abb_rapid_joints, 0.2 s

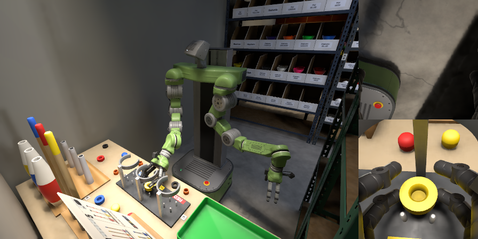R joints -38 0 59 54 -14 -70 145, 663 101 674, 88 7 -47, 8 -100 0, 35, tips 18 -25 146, 18 25 147, -18 28 147, -18 -27 147. L joints 74 -27 79 56 128 137 -107, 187 561 513, 0 0 -100, 94 33 0, 126, tips 18 74 147, 18 -74 147, -18 -74 147, -18 74 147. Torso joints 346. Base. Camera 1044 641 1341, -68 -57 -45, -63 78 -5
T_ROB_R: MoveAbsJ [-37.8,-0.3,58.9,54.2,-14.5,-70.4,145.1], vmax, fine, tool0;
T_ROB_R: g_MoveTo 34.6;
T_ROB_R: Set_thumb [18.4,-25.4,146.4];
T_ROB_R: Set_index [18.4,25.3,146.7];
T_ROB_R: Set_middle [-18.4,27.5,146.9];
T_ROB_R: Set_ring [-18.4,-27.5,146.8];
T_ROB_L: MoveAbsJ [73.8,-27.5,79.3,55.7,128.1,137.5,-106.8], vmax, fine, tool0;
T_ROB_L: g_MoveTo 126.1;
T_ROB_L: Set_thumb [18.4,74.0,146.6];
T_ROB_L: Set_index [18.4,-74.1,146.5];
T_ROB_L: Set_middle [-18.4,-74.1,146.5];
T_ROB_L: Set_ring [-18.4,74.1,146.5];
Set_torso [346.4];
Set_base [0.0,0.0,0.0];

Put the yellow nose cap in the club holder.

T_ROB_R: MoveAbsJ [-37.8,-0.4,58.2,54.2,-15.1,-69.5,145.4], vmax, fine, tool0;
T_ROB_R: g_MoveTo 35.0;
T_ROB_R: Set_thumb [18.4,-25.5,146.4];
T_ROB_R: Set_index [18.4,25.6,146.8];
T_ROB_R: Set_middle [-18.4,4.5,139.9];
T_ROB_R: Set_ring [-18.4,-5.0,139.9];
Set_base [0.2,0.0,0.0];
